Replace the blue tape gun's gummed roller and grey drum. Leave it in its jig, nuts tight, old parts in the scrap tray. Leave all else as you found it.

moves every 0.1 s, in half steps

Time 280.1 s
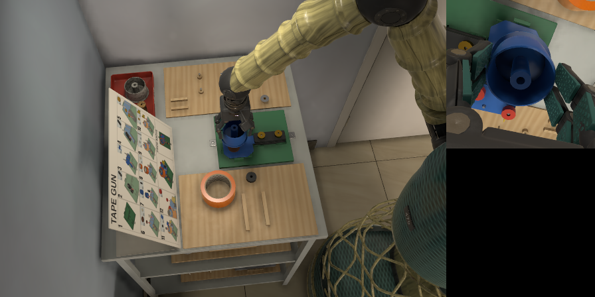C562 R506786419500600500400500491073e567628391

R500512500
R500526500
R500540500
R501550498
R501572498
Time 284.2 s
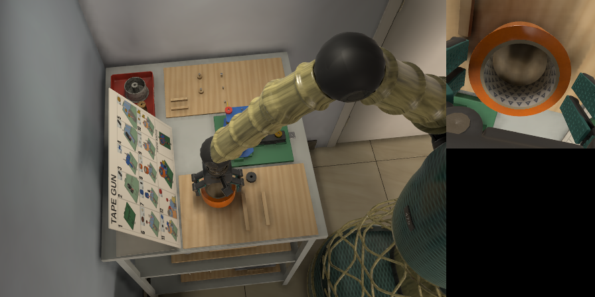C562 R493811381500600500400500491112e550648367

R502520501
R503510499
R501504498
hold
R500500500500500500483
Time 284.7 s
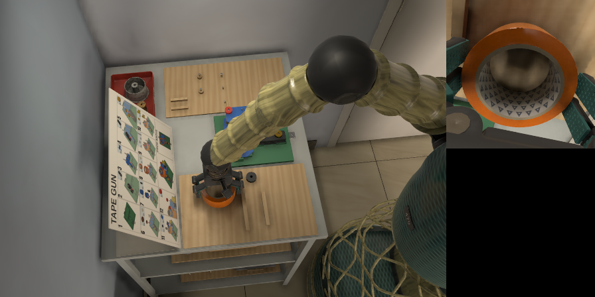C562 R493814381500600500400500491112e548650367

hold
hold
hold
hold
hold
R500486500
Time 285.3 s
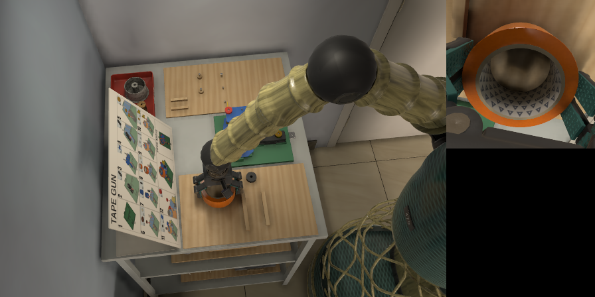C562 R493814381500600500400500491106e548649367

R502468501
R504444506
R506424515
R510414533
R518416553
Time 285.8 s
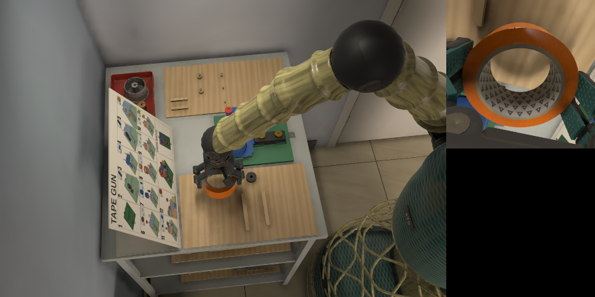C562 R494798385499600500400499491106e558639368

R524428572
R527442583e538458557
R531462589e527468564
R532480591501500498500e517480561
R529492582e509488554
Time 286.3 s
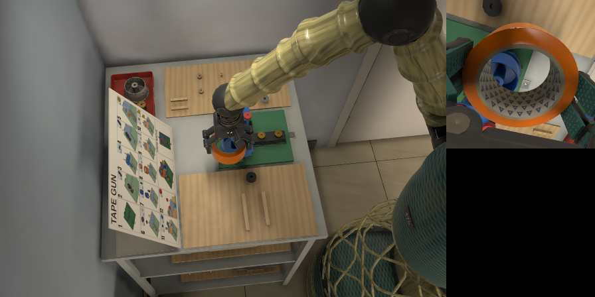C562 R502785407500600500400500491106e568629383

R522496567e505494542
R514496545
R510498527
R506500513
hold
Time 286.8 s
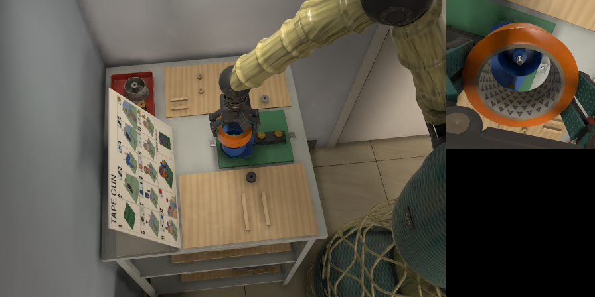C562 R506784418500600500400500491106e569627391

hold
R499498497
hold
hold
R501510498
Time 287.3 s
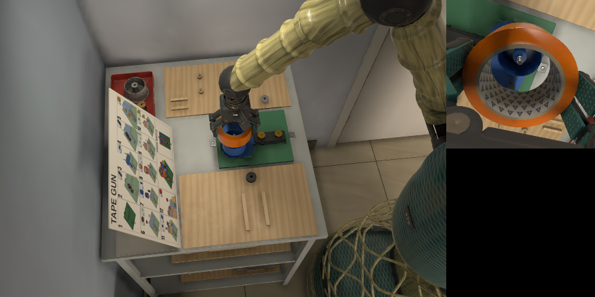C562 R506784418500600500400500491106e569628391

R503520499
R500526500
R500524500
R500522500
R503518499
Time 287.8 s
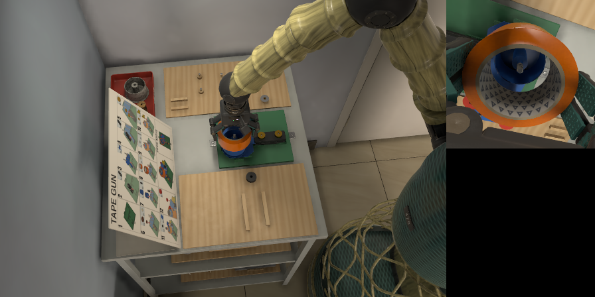C562 R506791418500600500400500491106e564631393

R501512498
R500508500
R500508500
R503508499
R503508499
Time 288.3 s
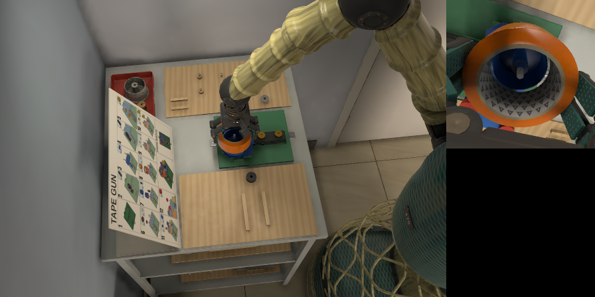C562 R506795418500600500400500491106e562633393

R500508500
R500508500
R500508500
hold
hold
hold
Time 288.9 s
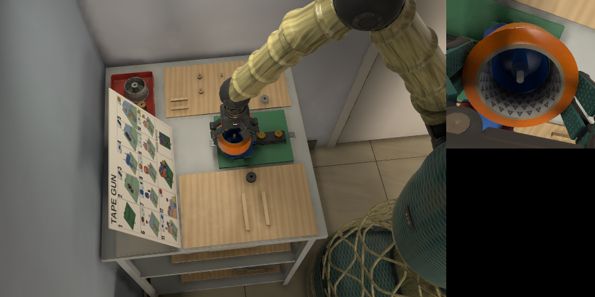C562 R506797418500600500400500491106e560634394

R501508498
R501522498
R500534500
R500538500
R500530500
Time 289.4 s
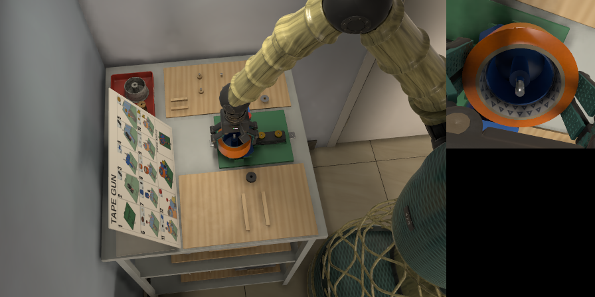C562 R506803418501600500400501491106e555638396

R503518499
R501508498
R501504498500500500510
hold
hold
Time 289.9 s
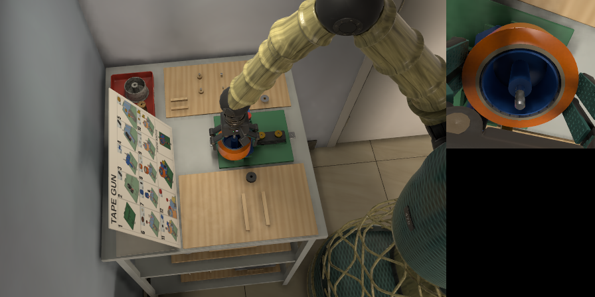C562 R506806418501600500400501491112e553640397

hold
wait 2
R500488500
R500472500
R501448498
R502430501
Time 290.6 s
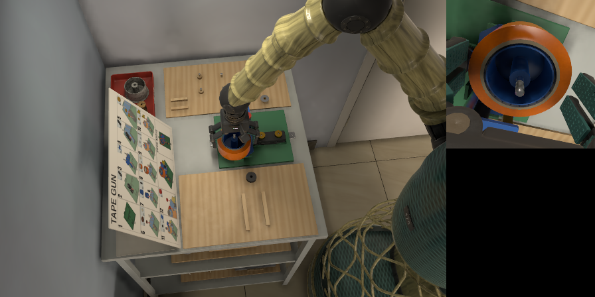C562 R506801418500600500400500491112e558636395

R506428508
R513440519500498500460
R524462542500496500460
R536484567500496500460
R546496581500494500500
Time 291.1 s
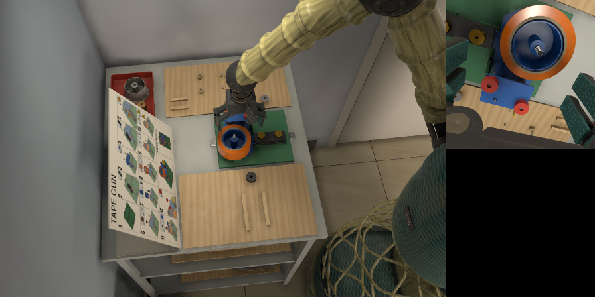C562 R511787427500600500401500489112e569627399

R549500586501492498500
R549500586503492499500
R551502587502494501460
R551504587500494500460
R549510586501494498469
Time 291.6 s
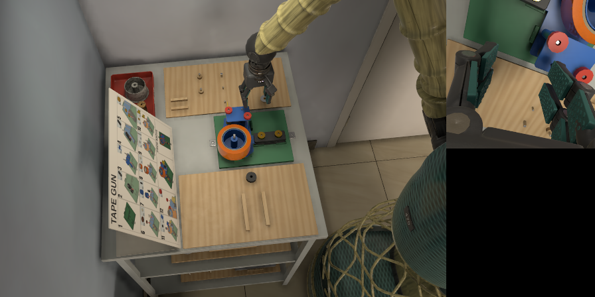C562 R525788451500600499402499482052e576625420

R541530573503494499500
R533548560503494499500
R526556542
R518554529
R509538516502498501500
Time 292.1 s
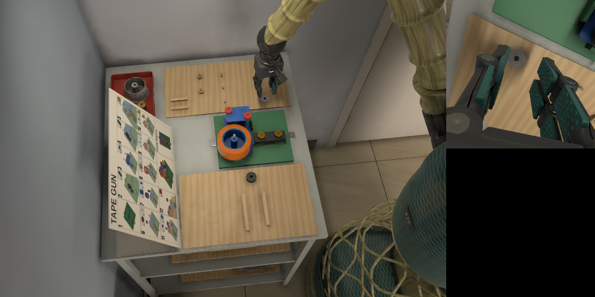C562 R533800466500600499402500478037e573632436

R506520508
R502508501
R501502498
hold
hold
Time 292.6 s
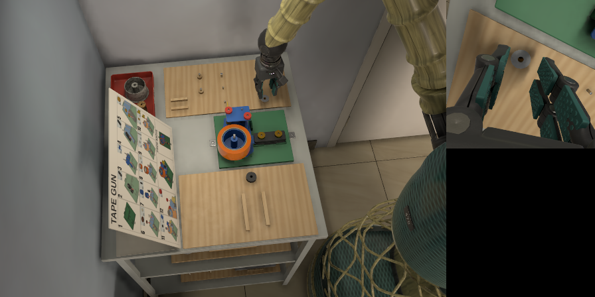C562 R534803467500600500403500477037e572634438

R501512498
R501528498
R498542499
R498544499
R500536500
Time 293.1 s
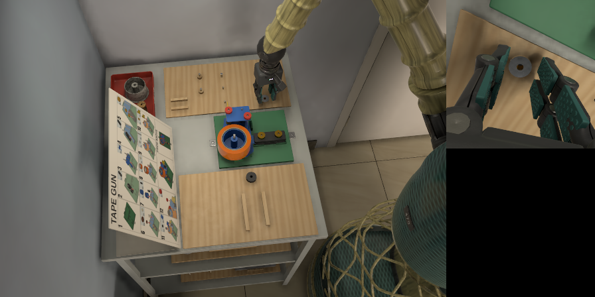C562 R534811467501600500403501477037e566640441

R502524501
R503512499
R501504498
hold
hold
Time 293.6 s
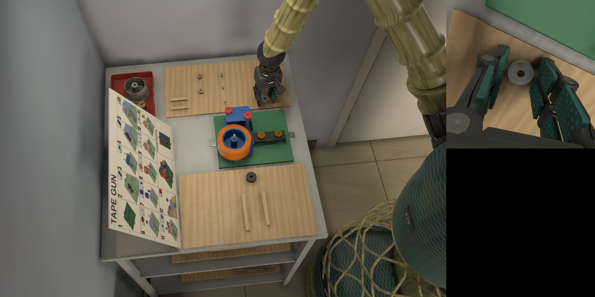C562 R534815467500600500403500477037e564642443

R501500498500500500480
hold
hold
R500498500
hold
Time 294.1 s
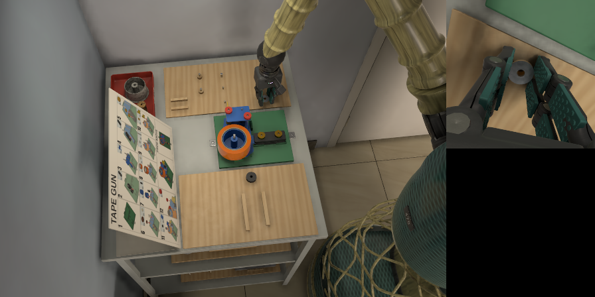C562 R534815467500600500403500477026e564642443

hold
hold
R501484498
R499468497
R492444487
R486428474e537452453
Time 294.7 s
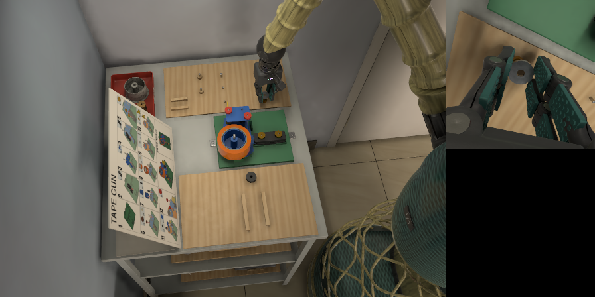C562 R533806465500600500403500477026e568638439

R474420458
R467424442
R459436429
R454450423
R449468419
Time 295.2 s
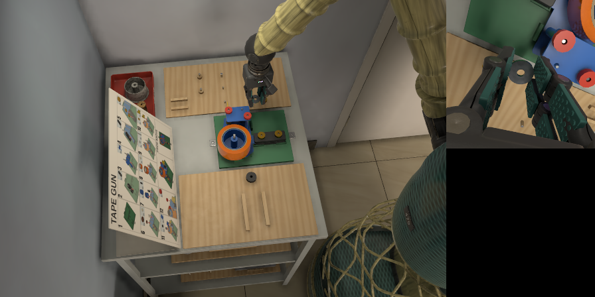C562 R522788448500600501403501477026e574627419

R445480414
R444488411
R447492412
R454494425
R463494441
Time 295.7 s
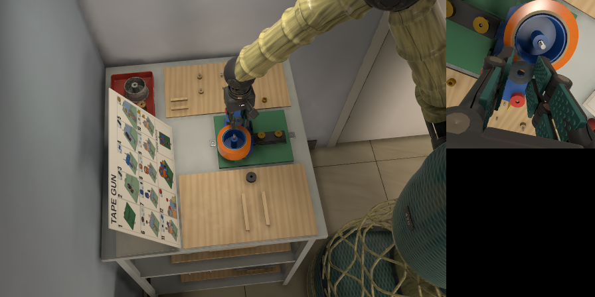C562 R508786426501600501403501477026e569627400

R476496460
R485498476
R495500490
R499500497
hold
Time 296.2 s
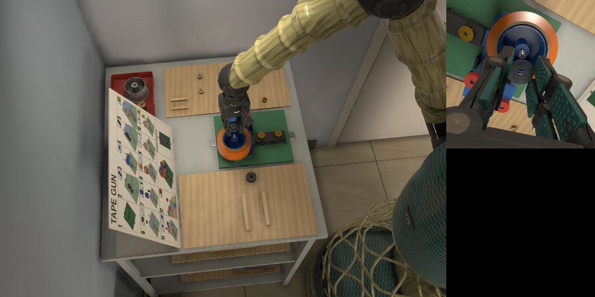C562 R505785421500600500403500477026e568628396

hold
R501506496
R503516492
R503520491
R503516491
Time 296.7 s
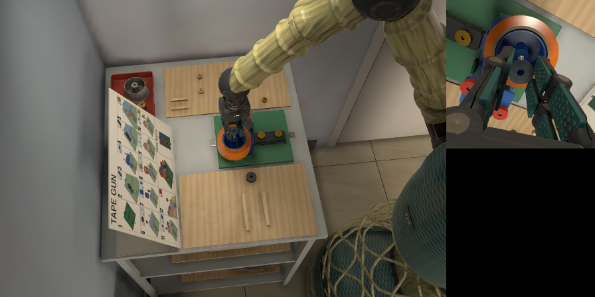C562 R505788420500600500403500477026e566629395

R503512491
R504508493
R503508497
R500510500
R500510500
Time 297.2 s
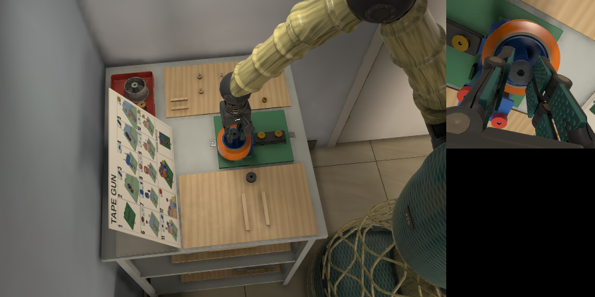C562 R506792419500600500403500477026e565631395

R500508500
R500508500
R500508500
R501506498
R501502498
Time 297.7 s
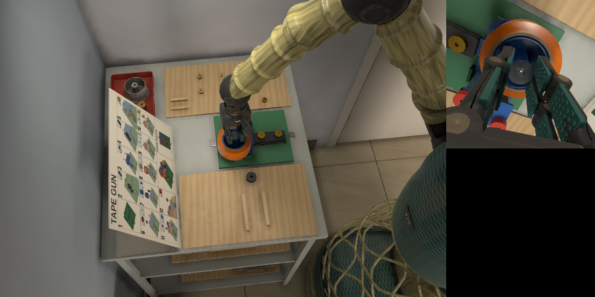C562 R506794419500600500403500477026e563632396

hold
hold
R500508500
R500518500
R500520500
R500516500
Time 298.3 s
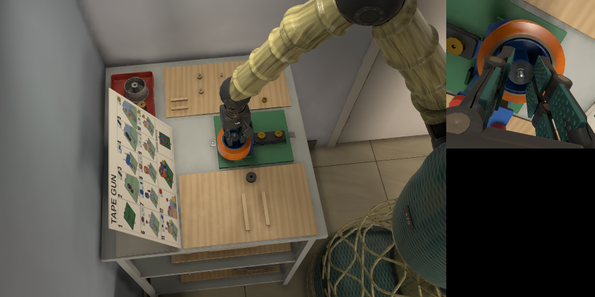C562 R506797419500600500403500477026e561634397

R501510498
R501504498500500500510
hold
hold
hold
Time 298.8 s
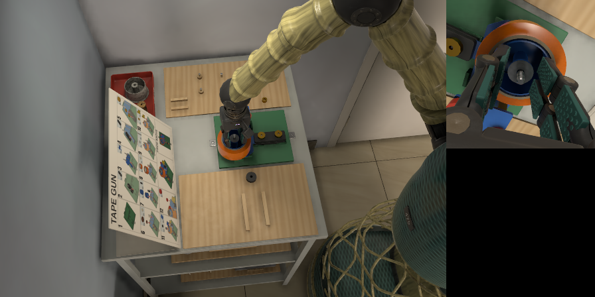C562 R506798419500600500403500477036e560634397

hold
hold
R500488500
R502470501
R508452509
R517446525500500500494
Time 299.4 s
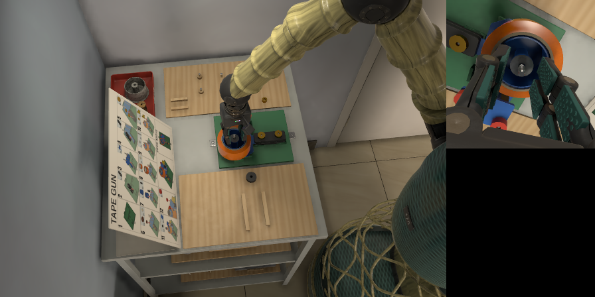C562 R506792420500600500403500477036e564631396

R531464553
R543488578500500500500
R551500591
R554504596
R555506594e522496577
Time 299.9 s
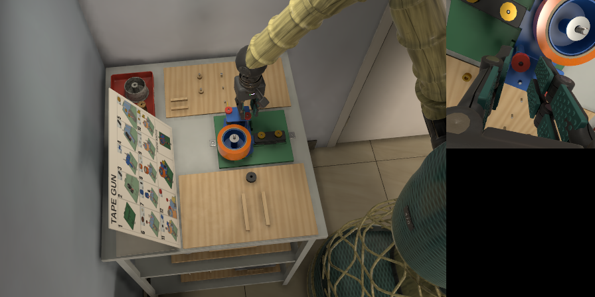C562 R518788440500600499403500477030e573626411

R555516593
R549538586
R544556576
R536560563
R529550550
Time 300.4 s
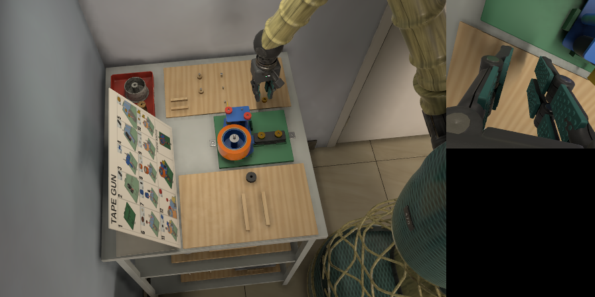C562 R530797460500600499403500477030e573631433

R521534532
R513518519
R506508506
hold
hold
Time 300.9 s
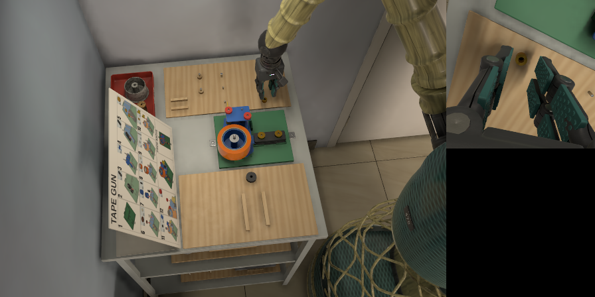C562 R534804467500600500403500477030e571635439

hold
R498514499
R498530499
R498542499
R498544499
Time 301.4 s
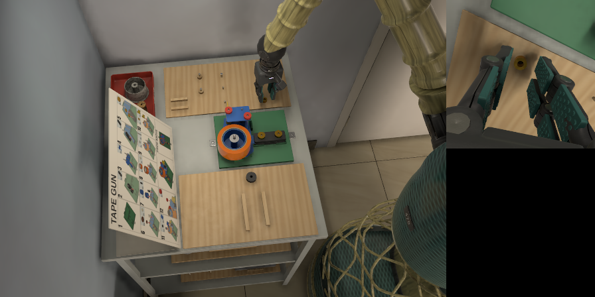C562 R534810467501600500403501477030e567639441

R501536498
R501526498
R501514498
hold
hold
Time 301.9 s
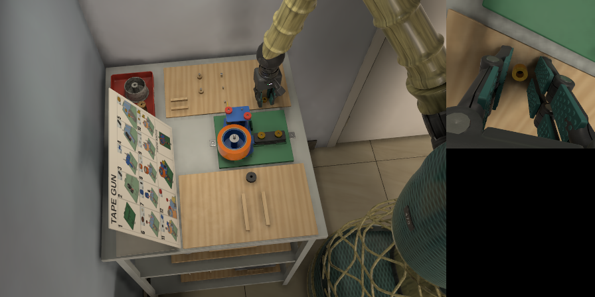C562 R534816467500600500403500477030e564643444

R500500500500500500477
R500500500
hold
hold
hold
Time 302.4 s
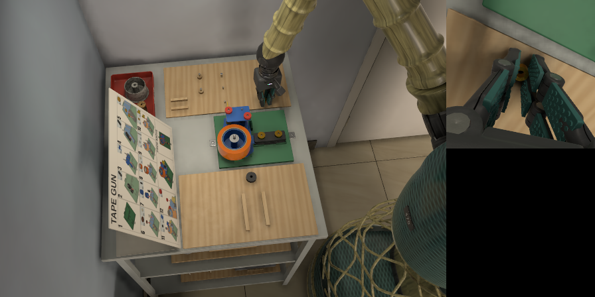C562 R534816467500600500403500477013e563644444

hold
R501484498
R501466498
R497444490
R488426479
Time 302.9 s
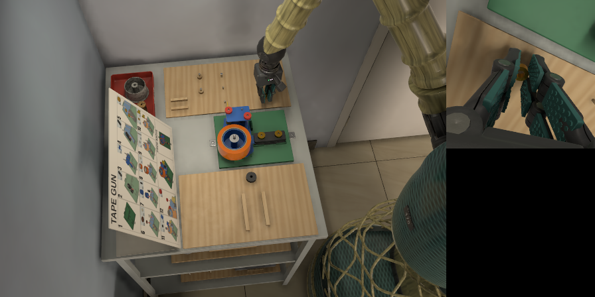C562 R533807466500600500403500477013e567638441

R476418458
R467422440
R460432430
R456444424
R452460416e504482432
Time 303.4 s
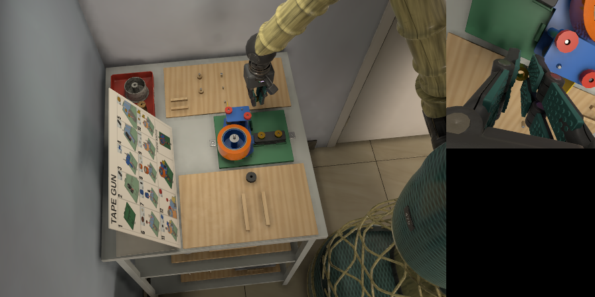C562 R523789448500600501403501477013e574627418

R449476413
R444484409
R446488410
R455492421
R464492437
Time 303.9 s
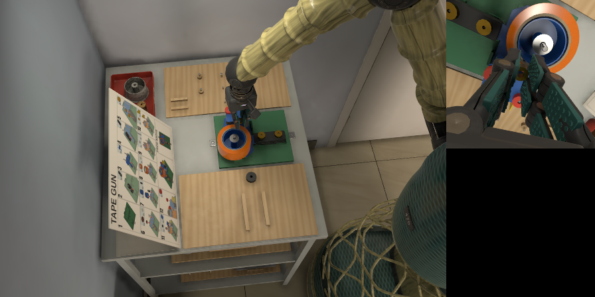C562 R509785425501600501403501477013e570626399

R476494458
R486498474
R493500489
R497500497
hold
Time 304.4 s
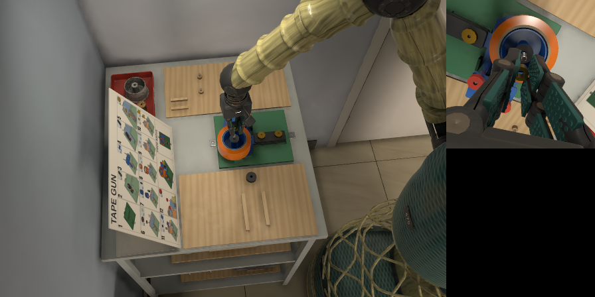C562 R506784420500600500403500477013e569627395

hold
R501506496
R500514494
R500518494
R498516493
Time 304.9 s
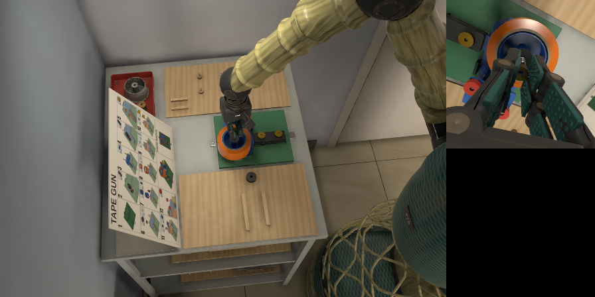C562 R506788419501600500403501477013e567628395

R500512494
R499508496
R501508498
R500510500
R500510500
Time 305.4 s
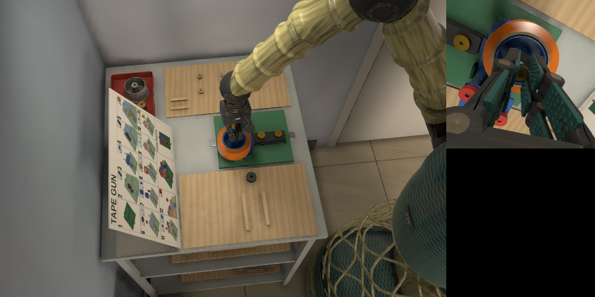C562 R506790419500600500403500477013e565630395

R500510500
R501508498
R501508498
R500504500
hold
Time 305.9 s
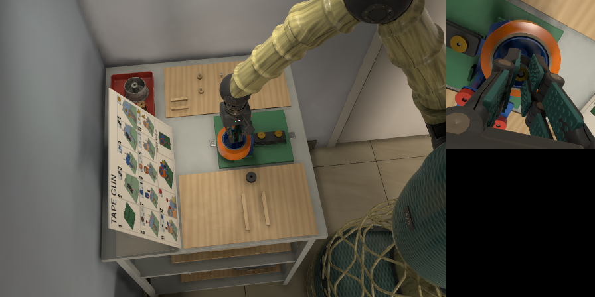C562 R506792419500600500403500477013e564631396

hold
hold
R501508498
R500514500
R500514500
R500512500
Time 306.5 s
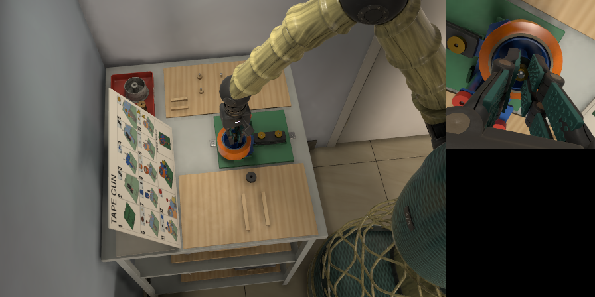C562 R506795419500600500403500477013e562632396

R501508498
R501504498500500500517
hold
hold
hold
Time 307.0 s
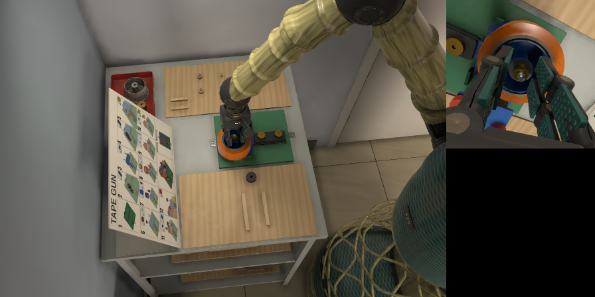C562 R506796419500600500403500477030e561633397

hold
hold
R500486500
R501472498
R506462489500490500500
R513460479500480500513
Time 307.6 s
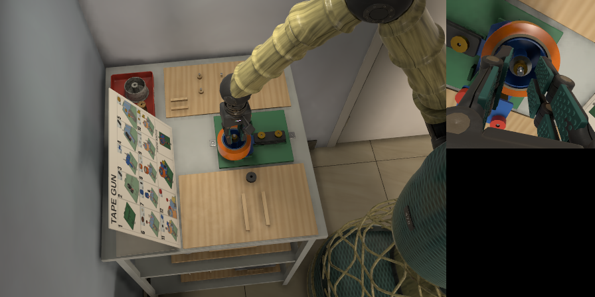C562 R506791418500600500403500474030e565630395

R516472472500474500500
R519488464500468500500
R519500462500466500500
R519502462500466500500
R519506462500466500500
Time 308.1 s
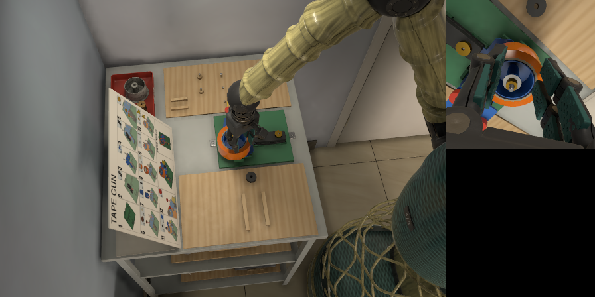C562 R511788409500600500415500447043e571626395

R519510462500464500500
R519514462500464500500
R519518462500466500500
R519526462500466500500
R519536464500466500500
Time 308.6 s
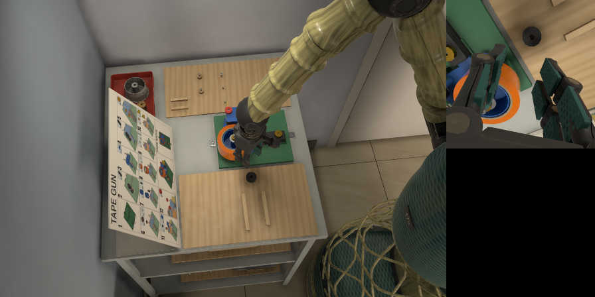C562 R516792398500600501437500422043e570627394

R517544468498472499500
R513546475498478499500
R508536484500486500500
R505522491500492500500
R504508495
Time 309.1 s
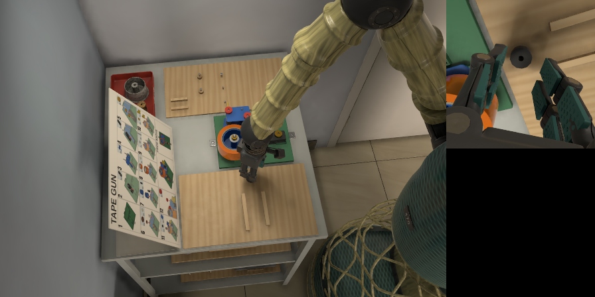C562 R519802392500600500452500412043e563632393

hold
hold
R500500500
R500502500
R500510500
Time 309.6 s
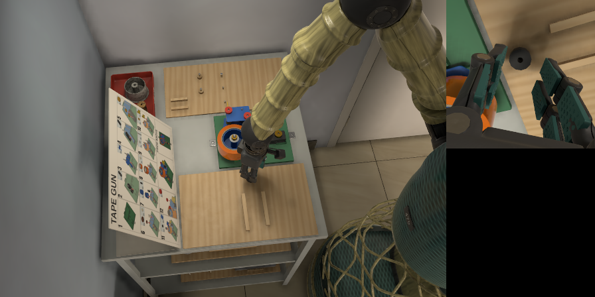C562 R519803392500600500453500412043e562632394

R500518500
R498530499
R498536499
R500538500
R500536500
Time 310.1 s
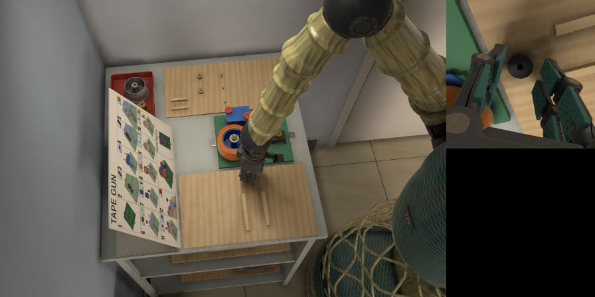C562 R519811392500600500453500412043e555638393

R500526500
R500516500
R503508499
R503504499
hold
